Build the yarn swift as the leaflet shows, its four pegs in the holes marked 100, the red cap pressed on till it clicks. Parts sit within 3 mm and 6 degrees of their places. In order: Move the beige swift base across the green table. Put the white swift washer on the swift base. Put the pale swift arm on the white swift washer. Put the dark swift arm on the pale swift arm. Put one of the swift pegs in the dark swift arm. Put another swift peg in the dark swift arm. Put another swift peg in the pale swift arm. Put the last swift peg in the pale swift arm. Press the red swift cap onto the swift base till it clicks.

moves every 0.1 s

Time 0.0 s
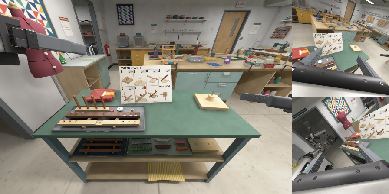C533 R563531297412507546545542579110e607587232 L455507317554529579583497445110e380547270 E508533

hold
B500500503
B501500513
B501500525
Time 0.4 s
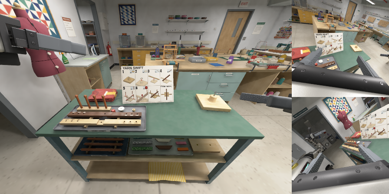C533 R563531297412507546545542579110e607587231 L455507317554529579583497445110e380547272 E508533

L499500500 B502500538
R499500500 B503500549
R499500501 L499500500 B504500558
B504500565
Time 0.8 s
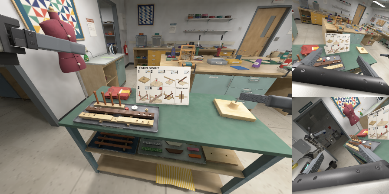C533 R563531297412507546545542579110e608587229 L454507317554529579583497444110e381547273 E508533

B504500571
B504501575
B504501577
B504500576
